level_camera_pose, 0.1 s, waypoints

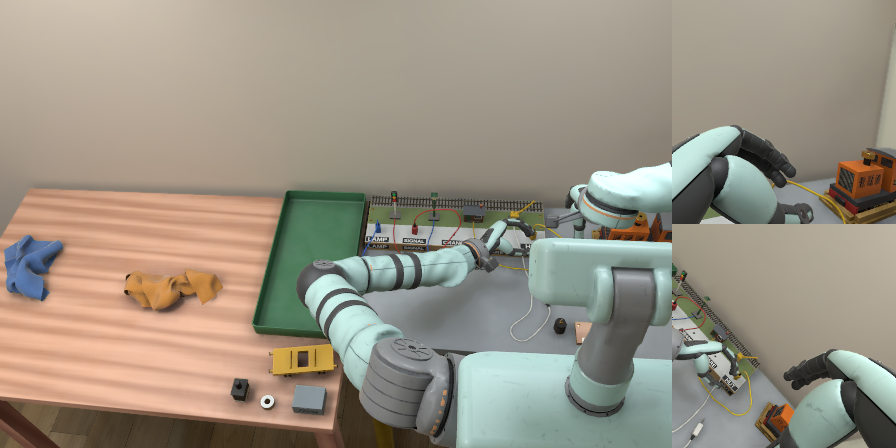R 316 909 719, 0 100 0, 11 0 99, 81, tips 13 -10 103, 18 89 104, 3 90 105. L 285 1118 849, 88 48 -1, -19 32 -93, 27, tips 13 -20 104, 18 -59 105, 4 -59 105. Camera 1236, -8 77 64, 99 11 0
R579727430500600500511500599081t500500500i500500500m500500500 L571780462588548499481532407027t500500500i500500500m500500500

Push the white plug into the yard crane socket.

L572779458580559490462538416026t500501500i500499500
